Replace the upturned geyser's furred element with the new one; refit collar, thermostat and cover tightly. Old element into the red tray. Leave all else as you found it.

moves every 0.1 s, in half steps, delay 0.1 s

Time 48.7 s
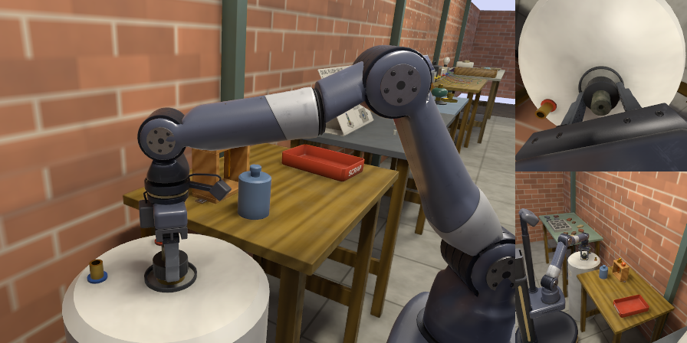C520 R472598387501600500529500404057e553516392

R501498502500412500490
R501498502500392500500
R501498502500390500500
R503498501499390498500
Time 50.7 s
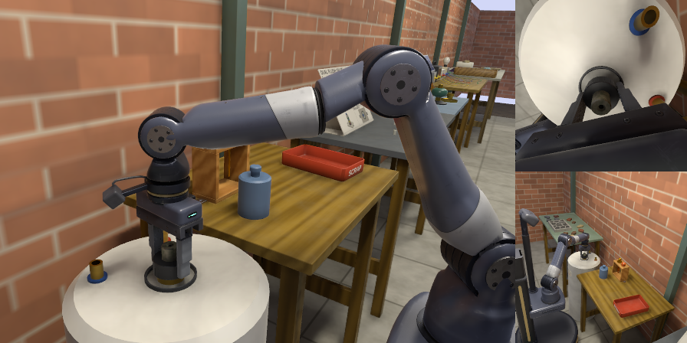C520 R472598387501600499416501554057e553516393

R504498503503390501500
R502498504503390501500
R502498504501388502500
R502498504500388500500
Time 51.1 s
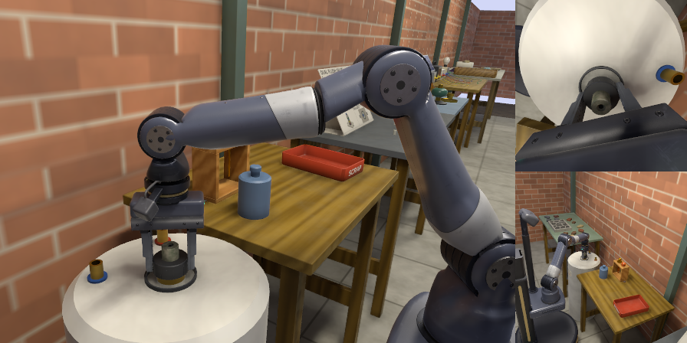C520 R472598387501600500403501474057e553516392

R502498504500390500500
R502498504500388500500
R502498504500396500500
R502498504500434500500
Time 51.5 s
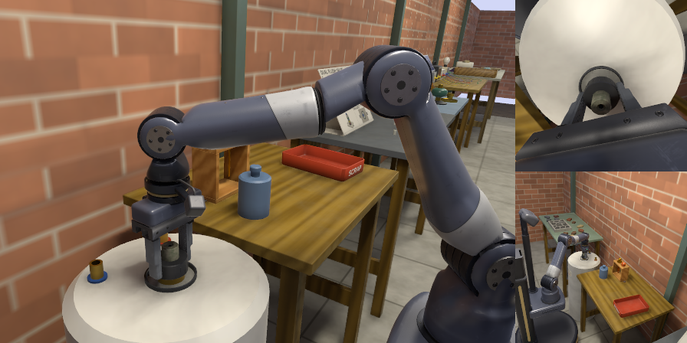C520 R472598387501600500454501411057e553516392

hold
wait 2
R503498501500500500500
hold
hold
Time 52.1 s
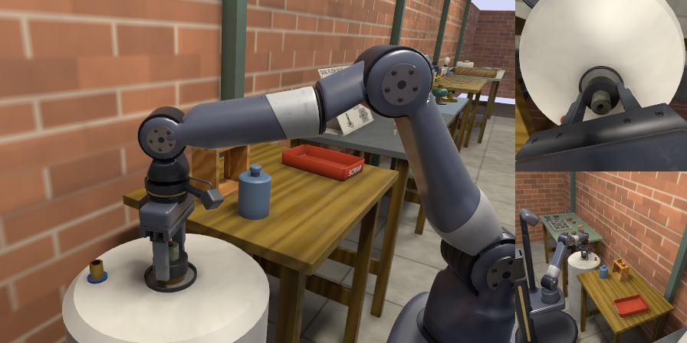C520 R472598387501600500482501402057e553516392

hold
R503498501500500500500
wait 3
R501498502500504500510
R501498502500516500500
R501498502500550500500
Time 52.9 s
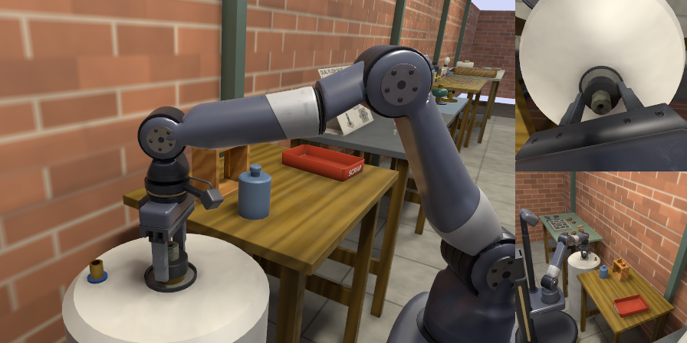C520 R472598388501600500480501402066e553516392

R503498501501584502500
R503498501501602502500
R502498499500606500500
R500498500500610500500
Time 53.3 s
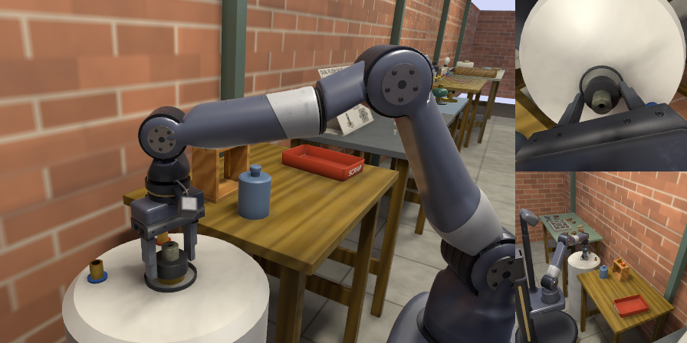C520 R472598388501600501426501433067e553516392

R501498502501610502500
R503498501501610502500
R503498501501610502500
R503498501500610500500
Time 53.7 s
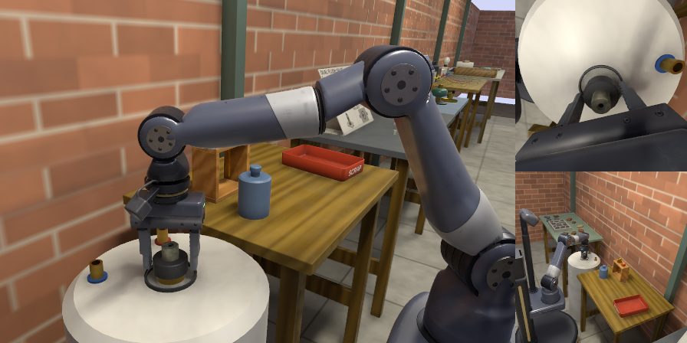C520 R472598388501600500400501509067e553516392

R503498501498610501500
R502500499501612502500
R502498499501610502500
R500498500500610500500
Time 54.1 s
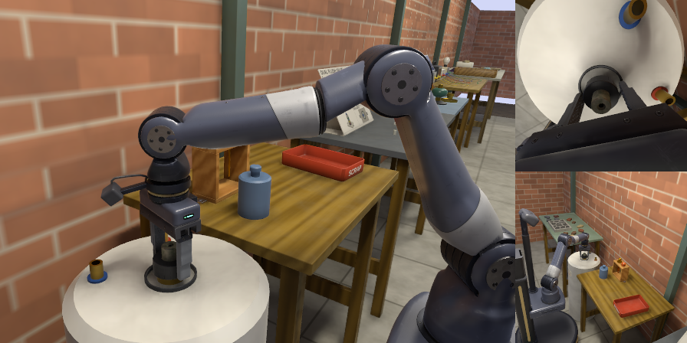C520 R472598387501600500440500580067e553516392

R502498504498610501500
R503500501501610502500
R503498501501610502500
R502498499500610500500
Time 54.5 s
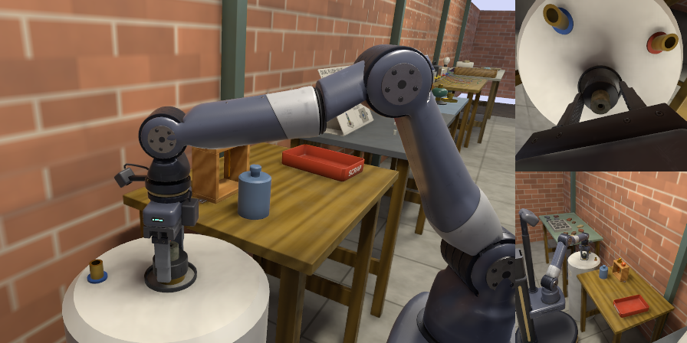C520 R472598387501600500517499599067e553516392

R501498502498612501500
R501498502501612502500
R503498501501610502500
R502498499500610500500
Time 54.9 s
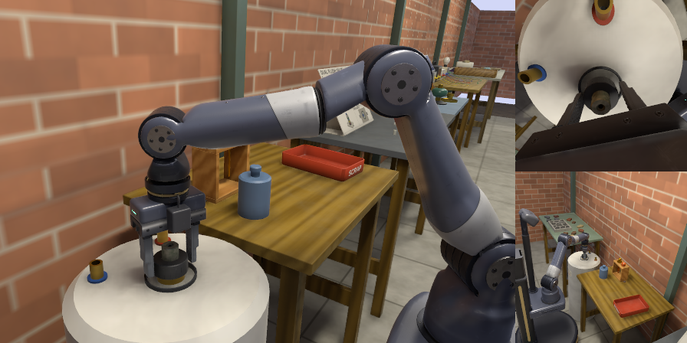C520 R472598388501600500584499554067e553516392

R503498501500610500500
R501498502501612502500
R503498501501610502500
R502498499499610503500
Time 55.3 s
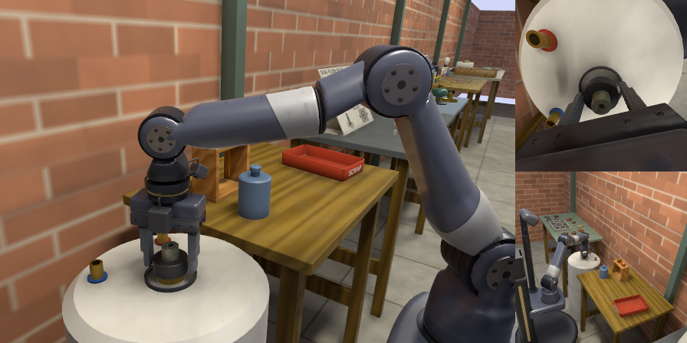C520 R472598388501600501597499474067e553516392

R503498501499610503500
R501498502500610500500
R501498502500602500500
R502500499500566500500
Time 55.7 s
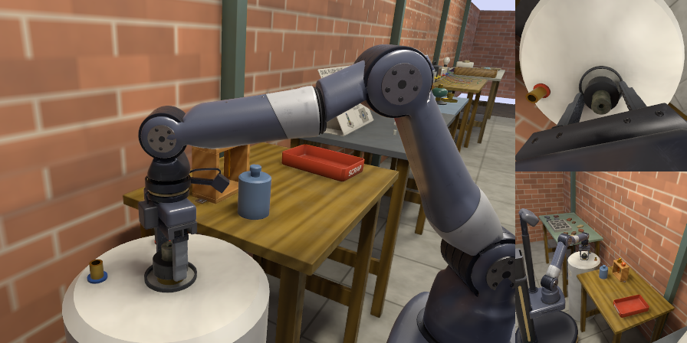C520 R472598388501600500547500412067e553516392

R503498501
hold
hold
R503498501500500500460
R503498501500500500460
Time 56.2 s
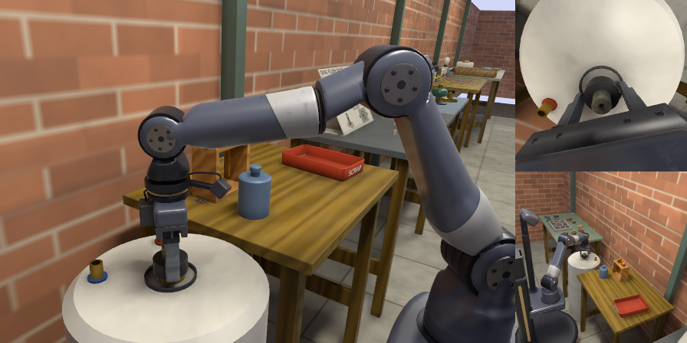C520 R472598388501600500529500404067e553516392

R502498499500500500460
R501500502501500502460
R501500502501492502490
R501500502500454500490
